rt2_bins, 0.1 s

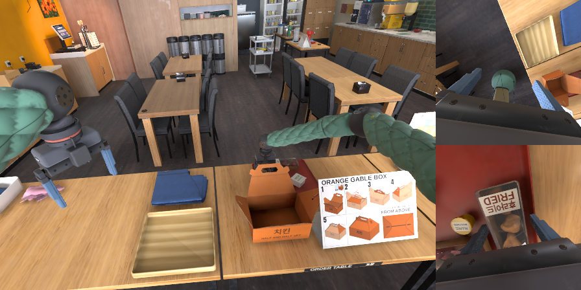R 753 -789 37, 0 0 -100, 79 62 0, 90. L 800 78 596, 0 0 -100, 0 -100 0, 110. Base. Camera 327 205 930, 51 -66 -55, -81 -58 -6

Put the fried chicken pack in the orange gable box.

0 128 129 129 128 128 128 46 128 128 128 128 128 128 0 128 128 128
